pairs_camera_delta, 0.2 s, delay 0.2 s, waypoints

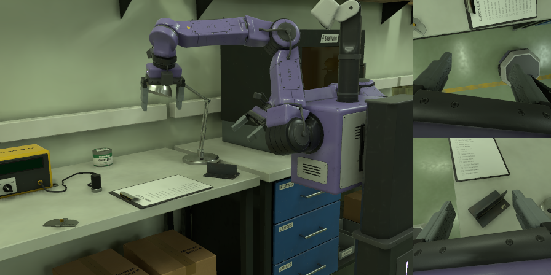R 143 -18 1736, -75 64 -18, -53 -41 75, 94. L -133 -96 1300, -10 89 45, 94 -7 34, 94. Camera 518, -2 -98 -21

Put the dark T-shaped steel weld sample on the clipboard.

R: position x=-8 y=+15 z=+1 rotation rx=-3.0 ry=+11.6 rz=+0.9 | L: position x=+0 y=+0 z=+0
